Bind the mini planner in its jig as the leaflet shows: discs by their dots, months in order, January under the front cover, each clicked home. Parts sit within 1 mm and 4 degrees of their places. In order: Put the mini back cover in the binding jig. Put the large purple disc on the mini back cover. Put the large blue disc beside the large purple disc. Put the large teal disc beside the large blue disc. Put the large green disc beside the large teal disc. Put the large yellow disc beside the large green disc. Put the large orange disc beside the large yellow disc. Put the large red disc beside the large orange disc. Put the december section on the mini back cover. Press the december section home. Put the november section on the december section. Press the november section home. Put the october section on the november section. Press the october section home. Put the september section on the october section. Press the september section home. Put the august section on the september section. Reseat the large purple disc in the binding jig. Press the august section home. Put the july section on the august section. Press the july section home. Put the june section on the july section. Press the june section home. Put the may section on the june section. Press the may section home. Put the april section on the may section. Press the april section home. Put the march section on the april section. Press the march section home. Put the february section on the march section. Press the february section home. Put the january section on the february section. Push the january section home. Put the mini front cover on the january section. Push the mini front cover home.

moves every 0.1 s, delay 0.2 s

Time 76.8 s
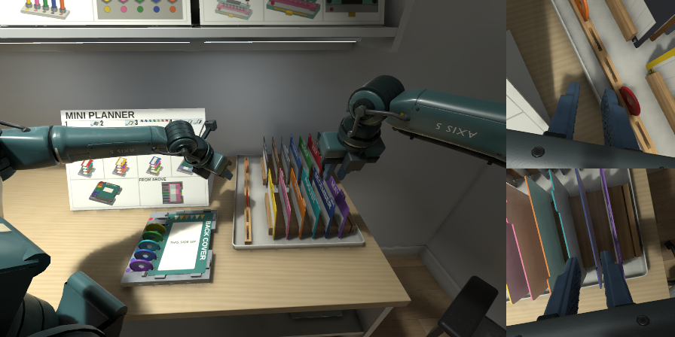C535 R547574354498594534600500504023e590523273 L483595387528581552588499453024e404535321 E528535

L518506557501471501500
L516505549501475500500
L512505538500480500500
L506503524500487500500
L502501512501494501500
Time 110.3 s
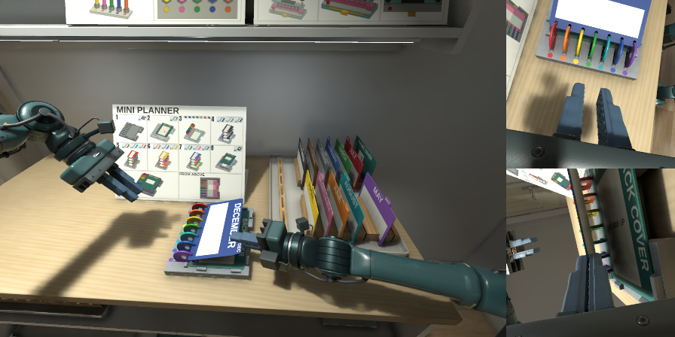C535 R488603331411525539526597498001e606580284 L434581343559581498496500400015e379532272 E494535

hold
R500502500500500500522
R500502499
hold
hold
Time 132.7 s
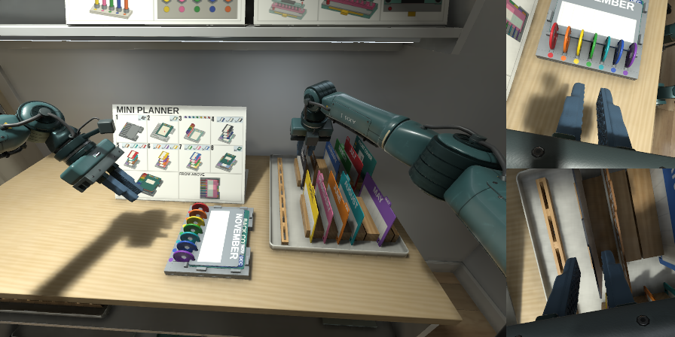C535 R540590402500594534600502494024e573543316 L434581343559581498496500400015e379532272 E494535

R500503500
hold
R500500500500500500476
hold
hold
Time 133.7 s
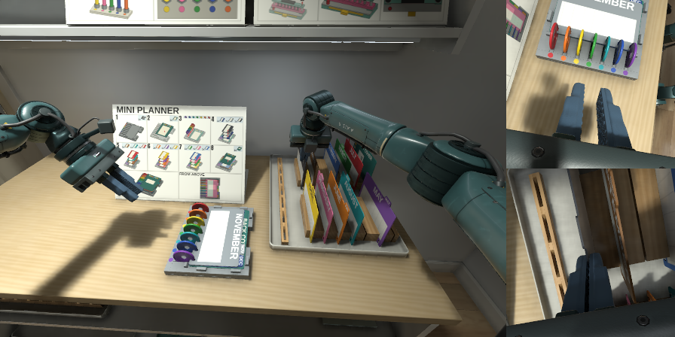C535 R541593402501594534600501494001e573544316 L434581343559581498496500400015e379532272 E494535

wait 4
R499490500
R498480499
R495471491500500500500
R490468481498500500500
R482473465497500502500
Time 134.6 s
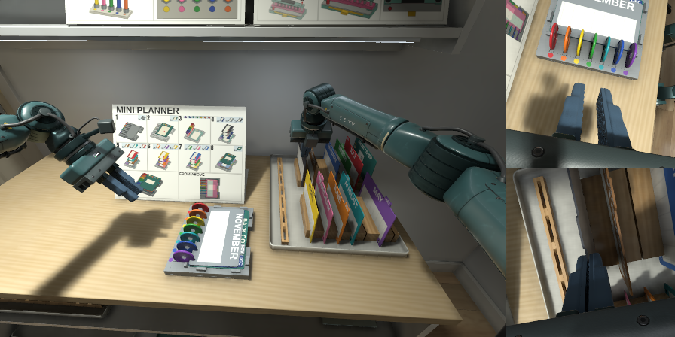C535 R540586401501594534600501494001e574541316 L434581343559581498496500400015e379532272 E494535

R475483451498500505500
R472490446499500510500
R470495448500501515500
R468498449501501517500e531510485
R468498450501500518500
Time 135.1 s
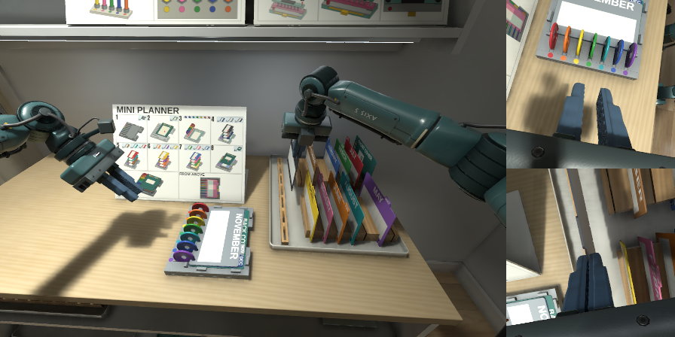C535 R526576376488594532599514494001e588541311 L434581343559581498496500400015e379532272 E494535

R468498449501500518500
R468498450501500518500
R467498450502500518500
R467499451502500518500
R468502454501500519500
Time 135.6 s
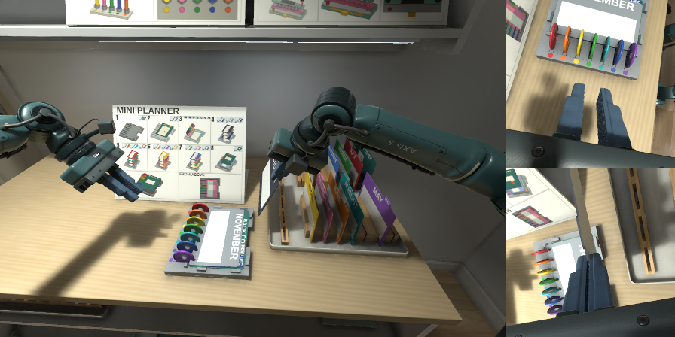C535 R509575349459584536589546494001e600547304 L434581343559581498496500400015e379532272 E494535

R470506460501500520500
R474515471501500523500
R477523483501500527500
R480530493502499530500e514541469
R483533498502499530500
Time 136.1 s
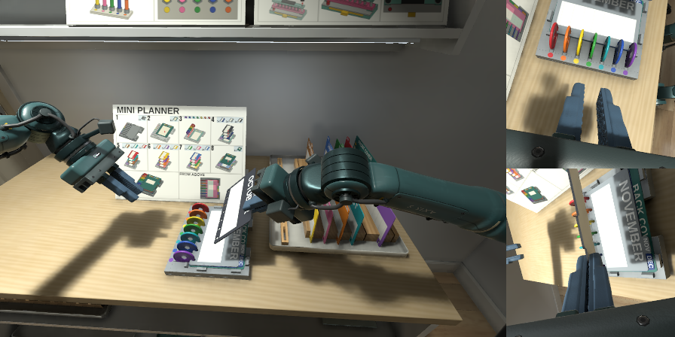C535 R494581331429560538563578495001e605562296 L434581343559581498496500400015e379532272 E494535

R487531500501499525500
R490524500501500519500
R494514500501500512500
R497506500e496514491
Re498507495
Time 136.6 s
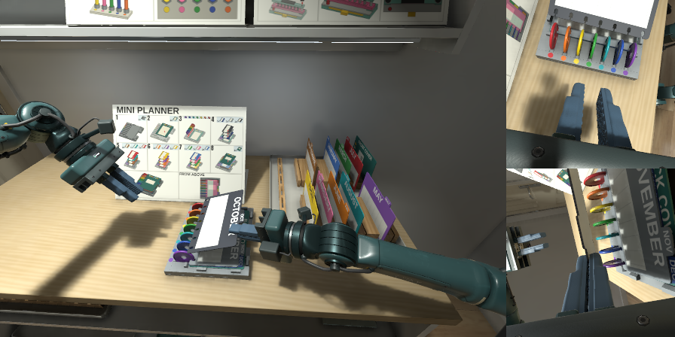C535 R487594330411525538527596498001e606580282 L434581343559581498496500400015e379532272 E494535

R500501501500501500500
hold
hold
R500502500
R500504501
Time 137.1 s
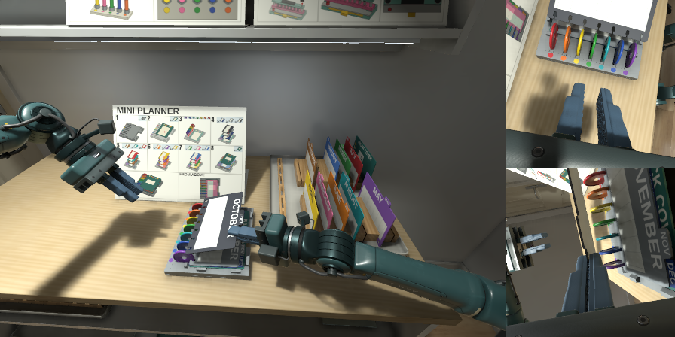C535 R487595330411525539526597498001e606583281 L434581343559581498496500400015e379532272 E494535

R500506501501499500500
R500507500
R500510500
R500513500
R500515500
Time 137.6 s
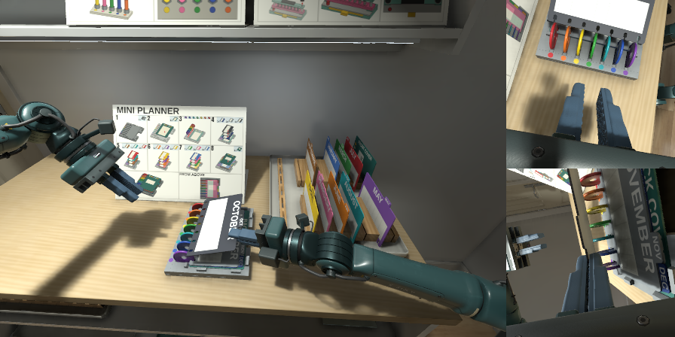C535 R487598331411524538526597499001e605584280 L434581343559581498496500400015e379532272 E494535

R500516500
R500512500
R500506500500500500522
hold
hold
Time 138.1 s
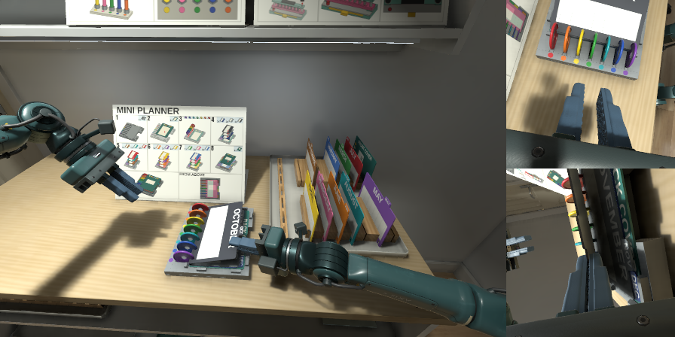C535 R487605331411524538526597499001e604586279 L434581343559581498496500400015e379532272 E494535

hold
hold
R500500500
hold
hold
R500501500500500497500
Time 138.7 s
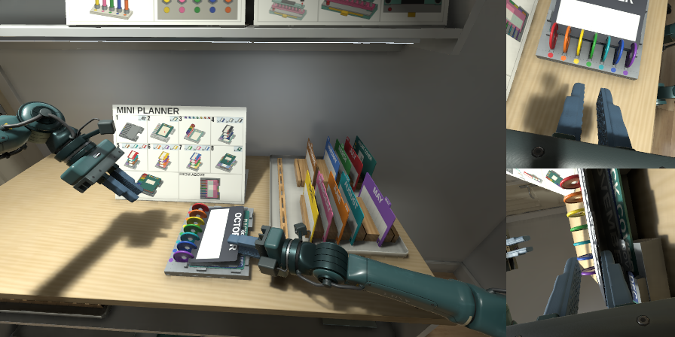C535 R487605331411524538526597499023e604586279 L434581343559581498496500400015e379532272 E494535

R499502500499500488500
R498502500499500480500
R499503501499500475500
R501504501499500475500
R505503500499500482500
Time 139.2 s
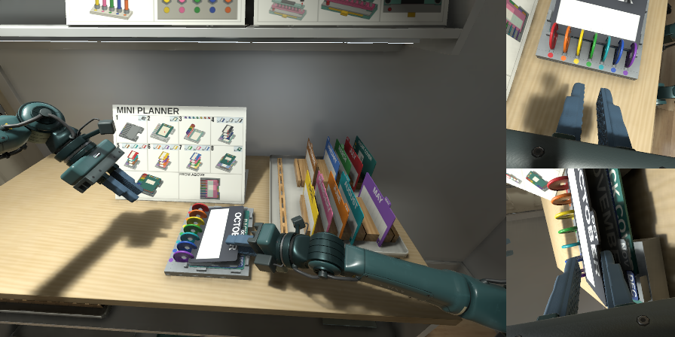C535 R487606331420547538550587498023e601584285 L434581343559581498496500400015e379532272 E494535

R509502499499500491500
R512501499
R512499499
R509495500
R504490500500500499500
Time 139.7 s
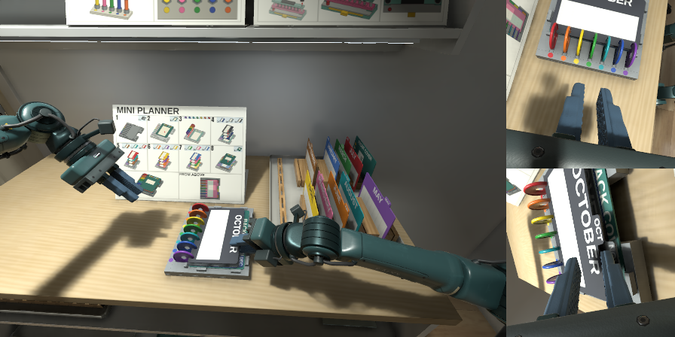C535 R491607330429560537564577497023e601580288 L434581343559581498496500400015e379532272 E494535

R500487504498499496500
R497487509494496492500
R494493515489493486500
R492498518486490480477
R492500519485489479500
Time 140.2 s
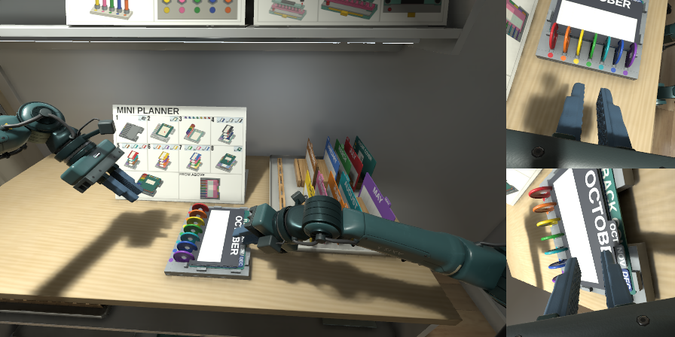C535 R491602334436571528573568494023e597573296 L434581343559581498496500400015e379532272 E494535

R494499517486490481500
R496499511490493487500
R498499506495496493500
hold
hold
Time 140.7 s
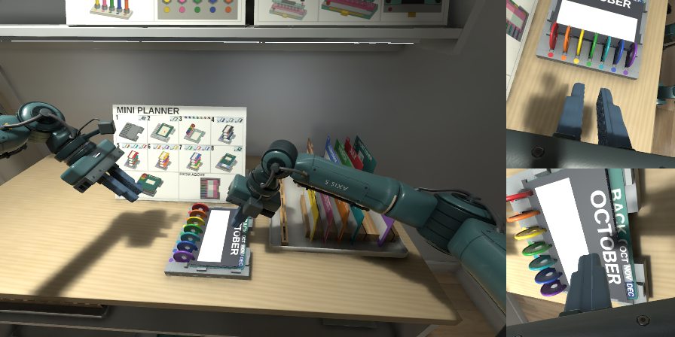C535 R488601341457590502590543496000e579564310 L434581343559581498496500400015e379532272 E494535

hold
hold
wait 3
R494503501
R485505501
R472508501
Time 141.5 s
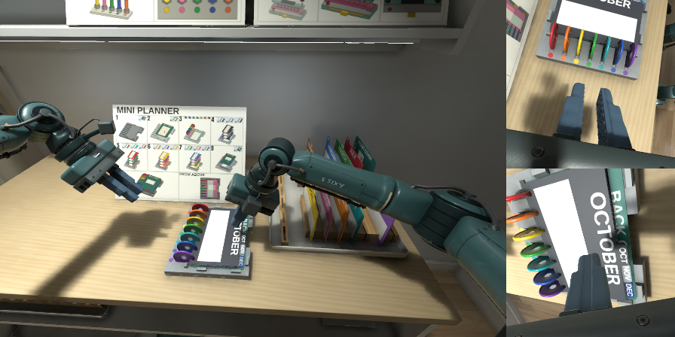C535 R487602342457590502590543496000e578564310 L434581343559581498496500400015e379532272 E494535

R464511502
R467515502
R475518501
R486518500
R494517500
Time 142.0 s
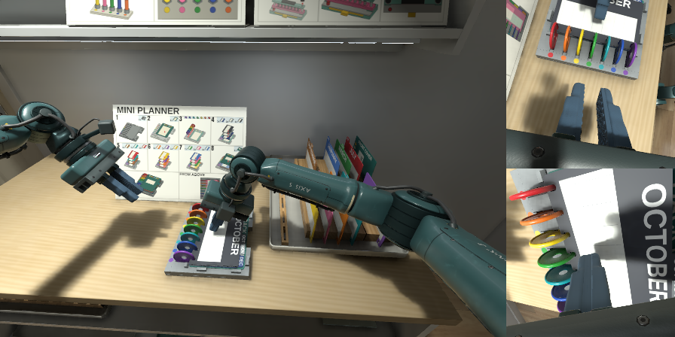C535 R471609342457590501590543496000e564566312 L434581343559581498496500400015e379532272 E494535

R498514500
R498517500
R498517500
hold
R498513500
R499507500
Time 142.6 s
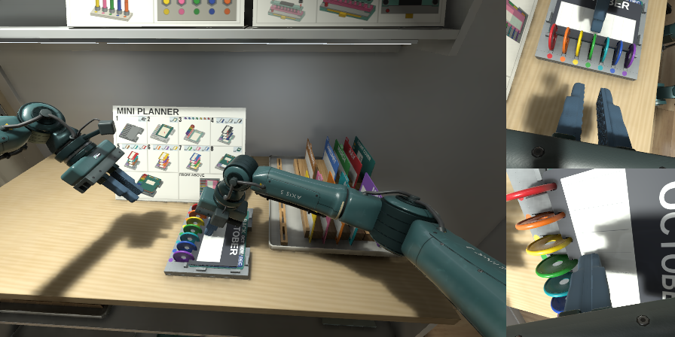C535 R470611343456590502590544496000e562568313 L434581344559581498496500400015e379532273 E494535

R500493500
R502478501500500499524
R508468506501500499500
R516470512502501498500
R528477521503501496500
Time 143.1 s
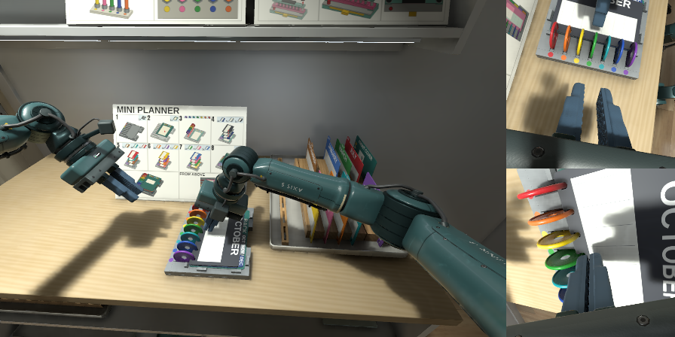C535 R473602344459591503591542496015e563563314 L434581343559581498496500400015e379532273 E494535

R539481529504501493500
R545482534505502492500
R547481536506502492500
R549481536506501492500
R550482536505501492500
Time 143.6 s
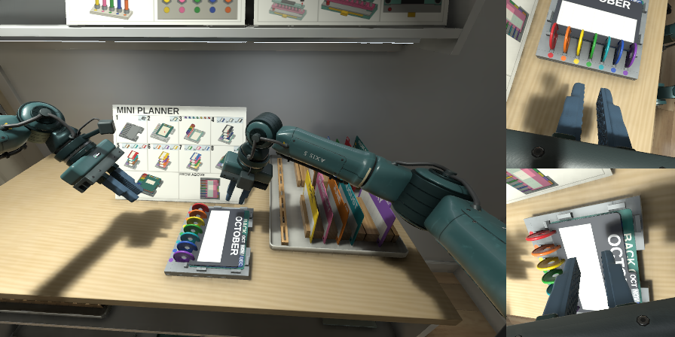C535 R492592359469594511595531496024e572554315 L434581343559581498496500400015e379532272 E494535

R549484537506502491500
R549486538506502491500
R550489538506502491500
R551491538506502491500
R551492538506502491500
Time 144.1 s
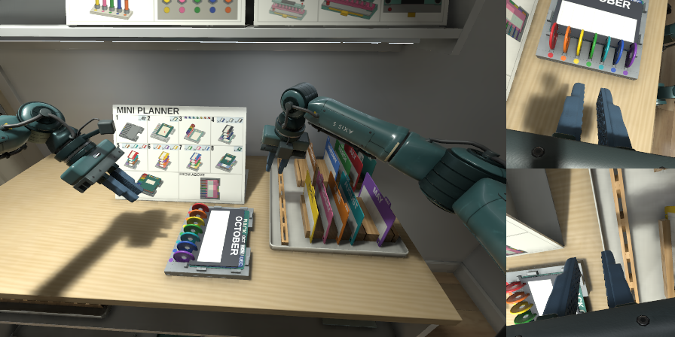C535 R519584380485596522599516496024e579545314 L434581343559581498496500400015e379532272 E494535

R550491537506501492500
R546492534506501492500
R539494529505502493500
R525496520504501495500
R514497511
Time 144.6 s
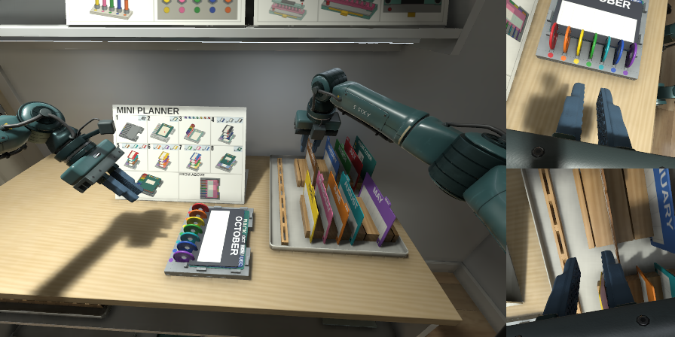C535 R545580398500595532600502494024e578540315 L434581343559581498496500400015e379532272 E494535

R506499505
hold
hold
hold
hold
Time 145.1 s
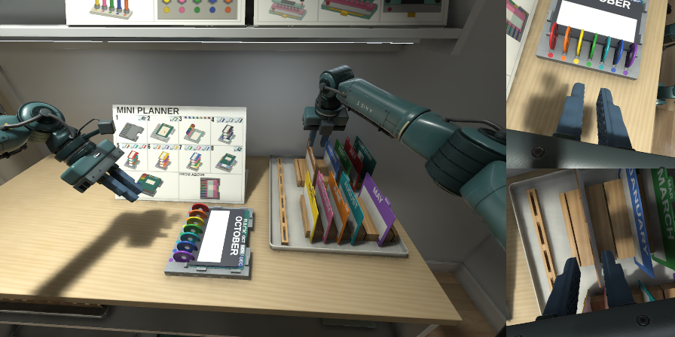C535 R549579402502594534600500494024e577539315 L434581343559581498496500400015e379532272 E494535

R501507500
R501514500
R501520501501501500500
R500522501
R500522500
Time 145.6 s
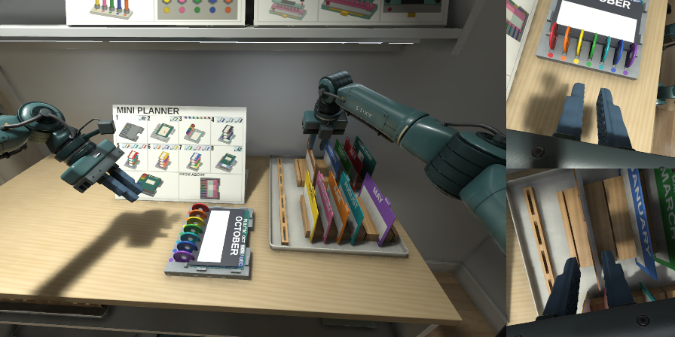C535 R549584402502594534600500494024e578541315 L434581343559581498496500400015e379532272 E494535

R500520500
R500514500
R500507500
R500502500
hold
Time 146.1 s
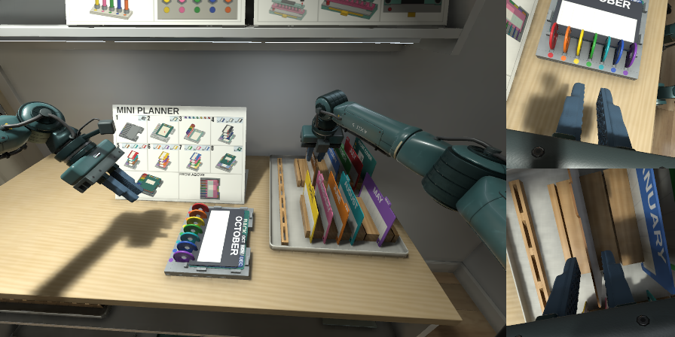C535 R549593402502594535600500493024e578546314 L434581343559581498496500400015e379532272 E494535

R500500500500499500476
hold
R500500500500500500500
hold
hold
hold
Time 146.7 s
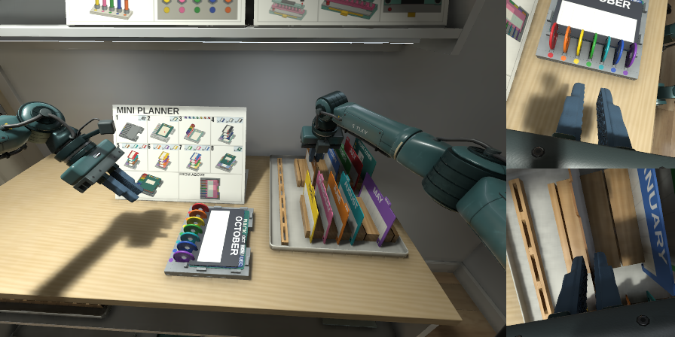C535 R549593402502594535600500494002e579546314 L434581343559581498496500400015e379532272 E494535

hold
hold
R499490500
R498480499
R493470497
R485466492501500501500
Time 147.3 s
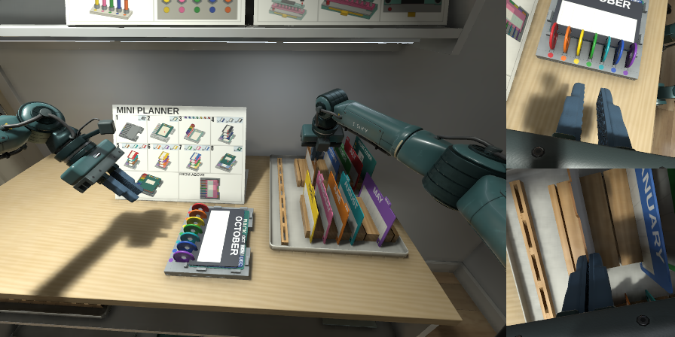C535 R549589402502594535600500494001e578544314 L434581343559581498496500400015e379532272 E494535

R468468481503500504500
R458475469504500506500
R457483460503500509500
R462490454501500512500
R467495451500500513500
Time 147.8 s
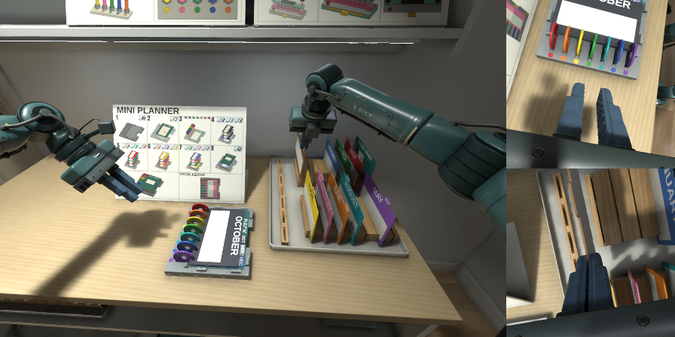C535 R532574389495592539599508494001e584540313 L434581343559581498496500400015e379532272 E494535

R469497450499500514500
R468499449499499515500
R468499449499499514500e516507491
R469499449499499514500e513507492
R469499449499500514500
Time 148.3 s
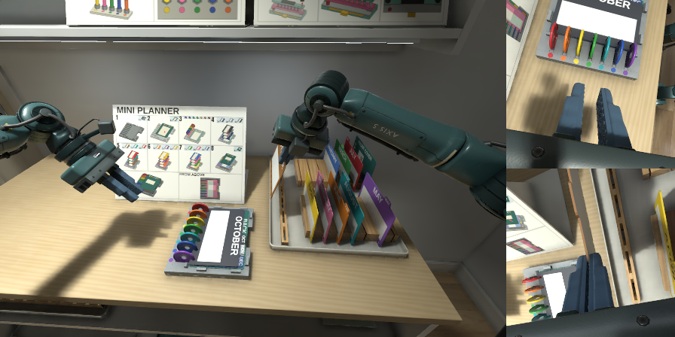C535 R515572362472588539594533495001e594545308 L434581343559581498496500400015e379532272 E494535

R469501451499500515500
R469503454499499516500
R472509462499499519500
R476518471500499523500
R481527483501499528500
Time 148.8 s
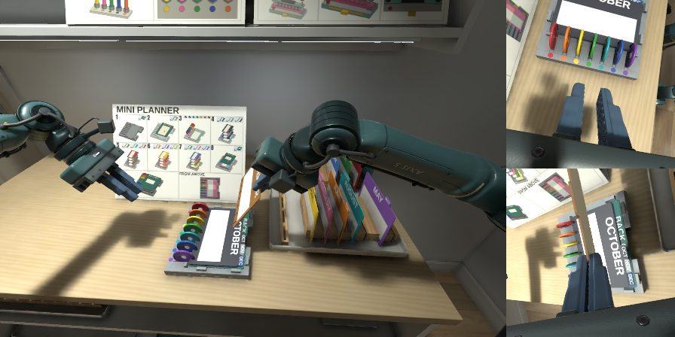C535 R499573337447576538581559495001e599553304 L434581343559581498496500400015e380532272 E494535

R483533491501499531500
R484535495501499531500
R485534496502500528500e507540465
R489527496502500522500e501531473
R492519497501499516500
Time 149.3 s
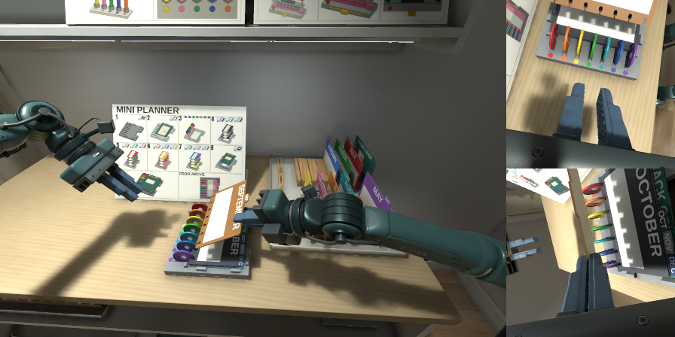C535 R489590331416537539539592497001e607576286 L434581343559581498496500400015e379532272 E494535

R496509499
R498503500500500502500
hold
hold
R501501501500501500500
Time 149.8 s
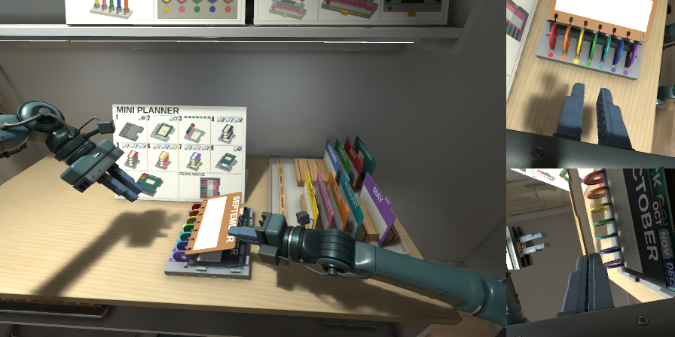C535 R487595330411524538526597498001e606582281 L434581343559581498496500400015e379532272 E494535

R501503501
R501505501501501500500
R501506501
R500509501
R500513500
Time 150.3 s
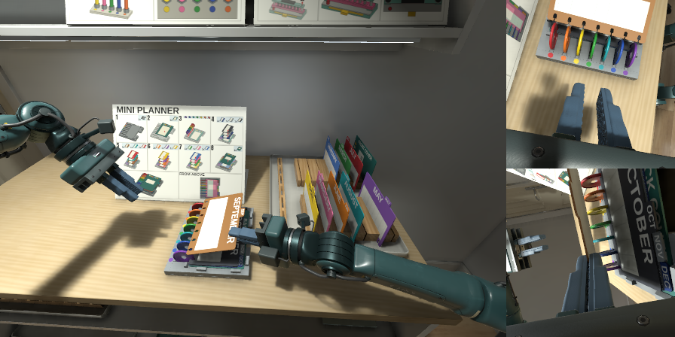C535 R488597331411524540526597498001e605584280 L434581343559581498496500400015e379532272 E494535

R500516500e497508494
R500516500e496508494
R500510500
R500505500500500500522
hold
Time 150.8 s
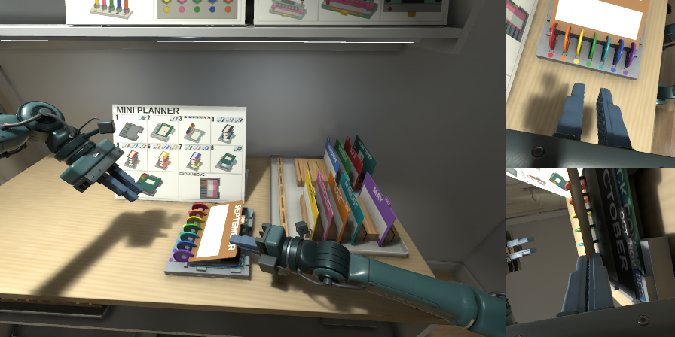C535 R488604331411524540525597499001e604587278 L434581343559581498496500400015e379532272 E494535

hold
hold
hold
hold
hold
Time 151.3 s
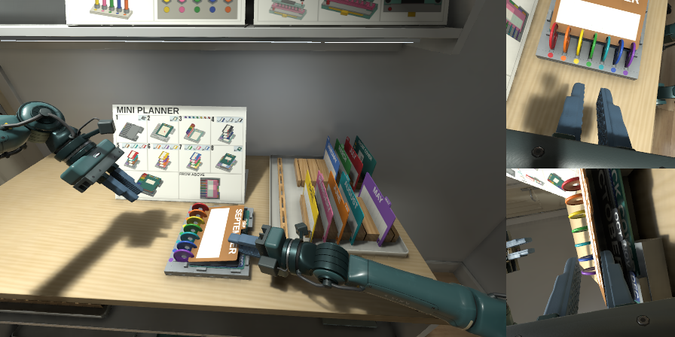C535 R488604331411524540525597498023e604587277 L434581343559581498496500400015e379532272 E494535

R500500500500500498500
R499500500500500495500
R499502500499500487500
R499504500498500478500
R500504501498500474500
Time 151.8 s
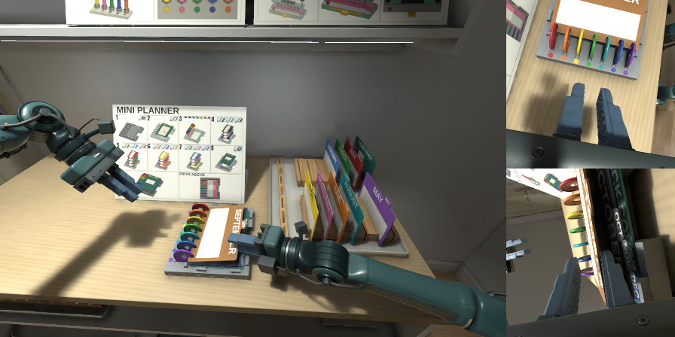C535 R487605331416537539539592497023e603586279 L434581343559581498496500400015e379532272 E494535

R502503500499500476500e485488527
R506502500499500485500
R510501499499500493500
R512501499
R511499499
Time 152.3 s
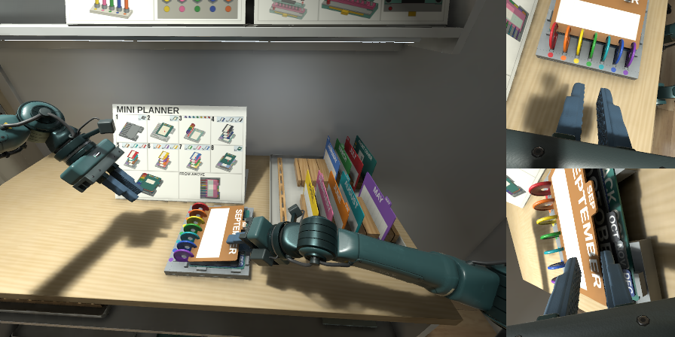C535 R489606331430560538564577496023e599581289 L434581343559581498496500400015e379532272 E494535

R508493500
R503487501500500499500
R499487505497498495500
R496490510493495491500
R494495516488492485500
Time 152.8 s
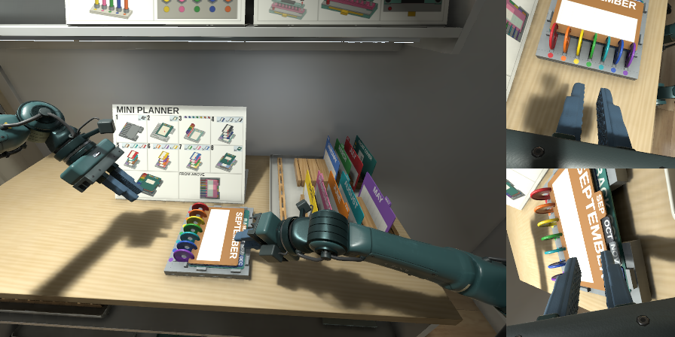C535 R492601332433565535568573495023e601578290 L434581343559581498496500400015e379532272 E494535

R493499520485490480477
R492499519485489479500
R494499516486490482500
R497499510491494488500
R499499505496497494500
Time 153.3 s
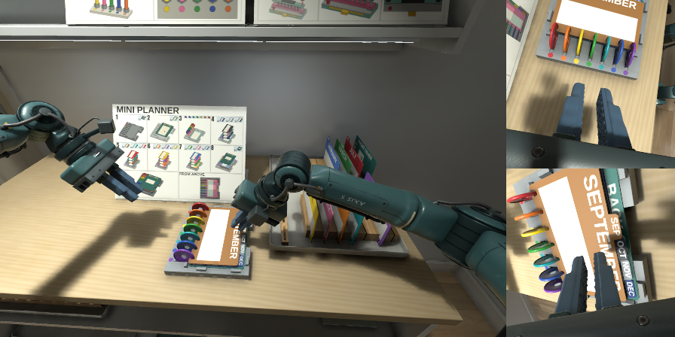C535 R489600341453588507588548494000e583565308 L434581343559581498496500400015e379532272 E494535

hold
hold
hold
R493503501
R484506501
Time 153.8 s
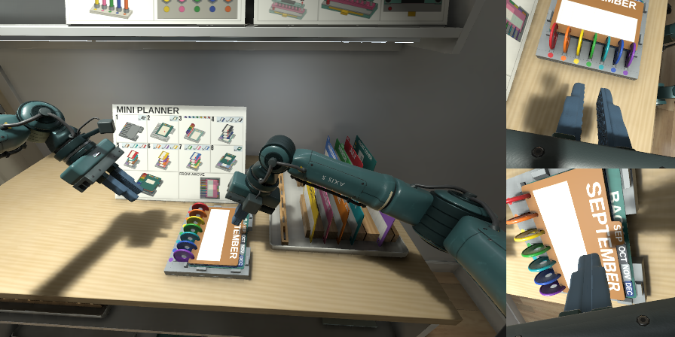C535 R488600342458590502590543495000e579564310 L434581343559581498496500400015e379532272 E494535

R472509502
R464512502
R467516502
R476518502
R487518501
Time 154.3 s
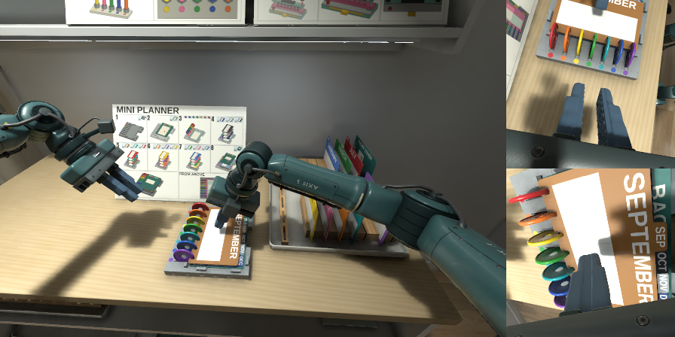C535 R474606343458591502590543494000e566566312 L434581343559581498496500400015e380532272 E494535

R494516500
R497514500
R497517500
R497517500
hold
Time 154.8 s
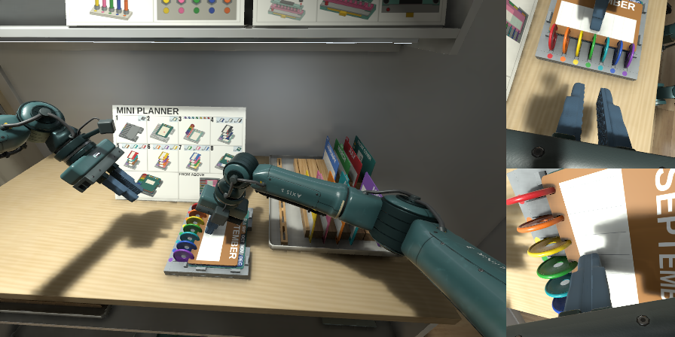C535 R470611344457590503590543495000e562568313 L434580344559581498496500400015e379532273 E494535

R498513500
R498507500
R499493500
R501478500500500500524
R509468500501500499500
R520468501502501498500
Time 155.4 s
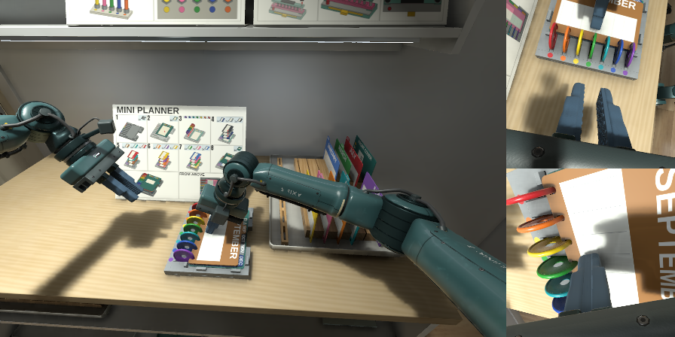C535 R471608343458591502590542494000e563565313 L434581343559581498496500400015e379532272 E494535

R534474503503501496500
R546477504504501494500
R554477504505501492500
R557477504505501492500
R558476504505501492500
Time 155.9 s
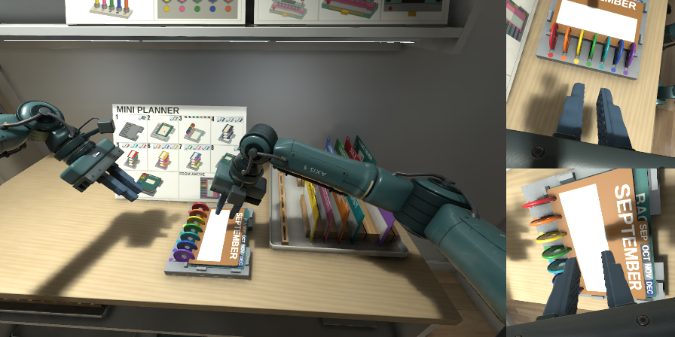C535 R487593344465593508593536495024e577557313 L434581343559581498496500400015e379532272 E494535

R559477504505501491500
R560480504506501491500
R561484503506501491500
R562491502505502491500
R563495502506502491500
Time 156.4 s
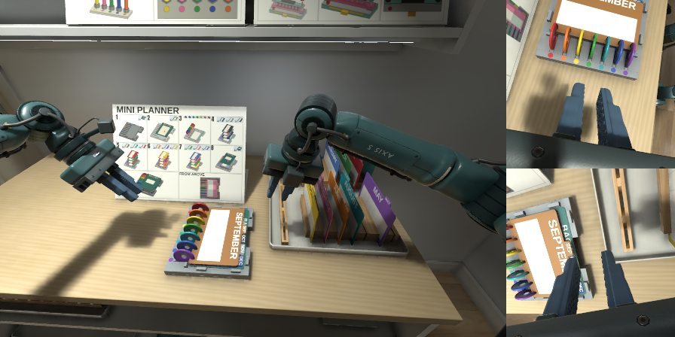C535 R520581346480596520598521496024e599549305 L434581343559581498496500400015e379532272 E494535

R564498502506501490500e535490470
R562499501506501490500e533491468
R553500500505501492500e526493471
R542500500504501494500
R525500501502501496500
